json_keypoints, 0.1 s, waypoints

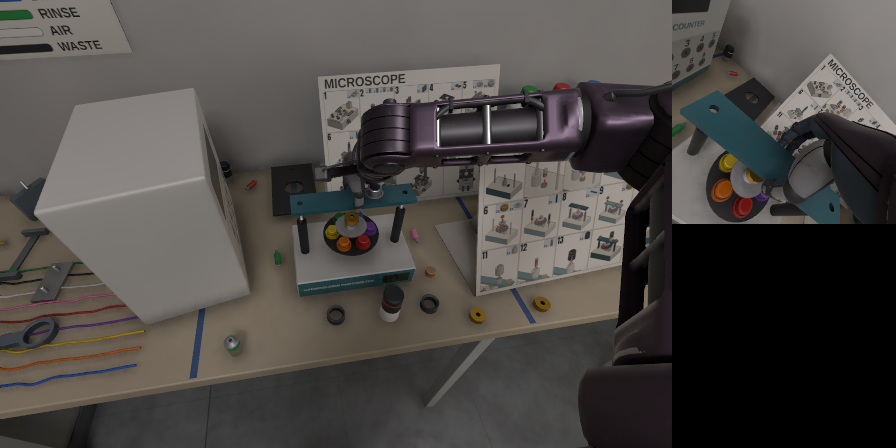R 516 -133 186, 0 0 -100, 100 -5 0, 38, tips 13 14 104, 20 64 106, 6 64 105, -9 36 47, -18 35 43. Base. Head -12 48. Camera 129 -19 564, 65 -14 -74, -21 -98 0
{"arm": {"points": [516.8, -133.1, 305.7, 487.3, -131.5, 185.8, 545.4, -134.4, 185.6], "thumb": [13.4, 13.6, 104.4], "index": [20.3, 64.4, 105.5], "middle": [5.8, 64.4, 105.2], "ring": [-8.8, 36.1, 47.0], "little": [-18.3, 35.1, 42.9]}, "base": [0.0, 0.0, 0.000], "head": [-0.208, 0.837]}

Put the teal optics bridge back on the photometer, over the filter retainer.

{"arm": {"points": [517.0, -132.4, 303.7, 494.8, -131.2, 183.7, 538.3, -133.4, 183.6], "thumb": [15.4, 43.5, 95.7], "index": [18.7, 48.8, 102.4], "middle": [5.0, 48.8, 100.3], "ring": [-8.1, 34.7, 47.3], "little": [-17.7, 34.3, 43.6]}, "base": [-0.1, -0.3, 0.000]}
